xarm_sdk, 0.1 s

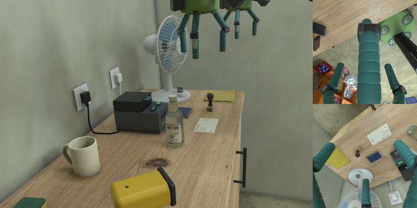R 449 -98 324, -1 3 -100, 2 100 3, 102. L 509 273 340, 0 0 -100, 0 -100 0, 94. Camera 386 906 454, 34 -88 -34, -94 -33 -8
right.set_servo_cartesian([449.3, -98.3, 324.2, 178.0, -0.5, 179.0])
right.set_gripper_position(849)
left.set_servo_cartesian([509.3, 273.1, 339.7, 180.0, -0.1, 0.0])
left.set_gripper_position(781)

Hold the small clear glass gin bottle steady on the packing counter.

right.set_servo_cartesian([460.7, -79.9, 295.2, 164.0, -6.8, 172.4])
left.set_servo_cartesian([520.6, 259.9, 329.7, 180.0, -0.1, 0.0])
left.set_gripper_position(731)
